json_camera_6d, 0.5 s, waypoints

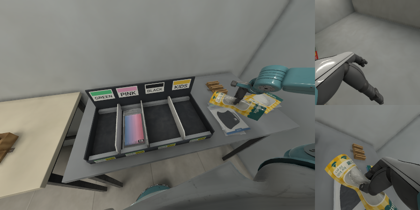R 414 -26 554, 1 67 74, 53 -63 57, 8, tips 15 27 124, 21 49 125, 4 51 125. L -332 -103 -173, 19 -87 46, 96 25 10, 96, tips 15 12 123, 21 -106 124, 4 -106 125. Base. Head -20 48. Camera 554, 0 -67 -74
{"right": {"position": [0.414, -0.026, 0.554], "rotation": [-0.850, -0.388, 0.357, 0.527, -0.632, 0.568], "gripper": 0.008, "thumb": [0.015, 0.027, 0.124], "index": [0.021, 0.049, 0.125], "middle": [0.004, 0.051, 0.125]}, "left": {"position": [-0.332, -0.103, -0.173], "rotation": [0.199, -0.421, -0.885, 0.962, 0.255, 0.095], "gripper": 0.096, "thumb": [0.015, 0.012, 0.123], "index": [0.021, -0.106, 0.124], "middle": [0.004, -0.106, 0.125]}, "base": [0.000, 0.000, 0.000], "head": [-0.349, 0.838]}

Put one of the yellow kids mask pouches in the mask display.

{"right": {"position": [0.379, -0.043, 0.542], "rotation": [-0.996, 0.070, -0.063, -0.094, -0.738, 0.668], "gripper": 0.000, "thumb": [0.016, 0.031, 0.124], "index": [0.020, 0.047, 0.125], "middle": [0.004, 0.050, 0.125]}, "left": {"position": [-0.332, -0.103, -0.173], "rotation": [0.197, -0.422, -0.885, 0.963, 0.252, 0.094], "gripper": 0.096, "thumb": [0.015, 0.012, 0.123], "index": [0.021, -0.106, 0.124], "middle": [0.004, -0.106, 0.125]}, "base": [0.000, 0.000, 0.000], "head": [-0.347, 0.839]}
